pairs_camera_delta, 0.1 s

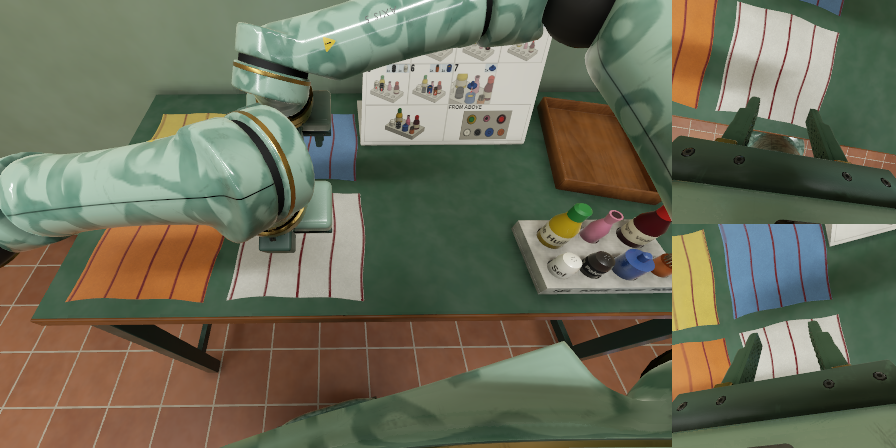R -63 -145 509, 0 7 100, 100 -1 0, 56. L -59 0 406, 0 16 99, 100 -1 0, 56. Base. Head -15 56. Camera 1327, 0 -56 -83

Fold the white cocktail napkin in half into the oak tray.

R: position x=-1 y=+19 z=+30 rotation rx=+0.0 ry=-0.1 rz=-0.1 | L: position x=-3 y=+19 z=+30 rotation rx=+0.0 ry=+0.1 rz=+0.0 | base forward=+0 left=+0 turn_left=+0.0
